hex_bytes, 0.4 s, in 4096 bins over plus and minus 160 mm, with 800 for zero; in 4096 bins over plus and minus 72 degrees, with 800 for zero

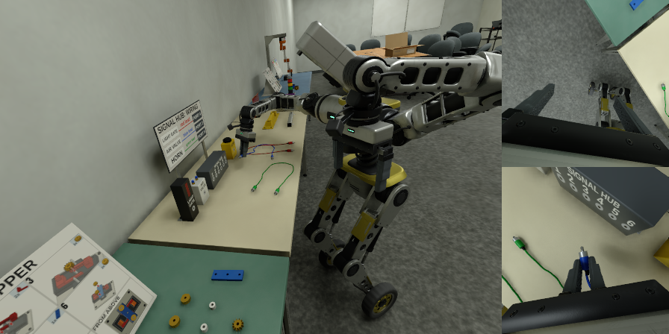R -114 504 1114, -27 94 -20, -60 0 80, 14. L 195 293 464, 0 100 0, -40 0 92, 110. Base. Camera 599, -7 46 88, 99 14 0

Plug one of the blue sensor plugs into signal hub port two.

BBA5369C46D07FFB7CFFF800800800800800800000800800800
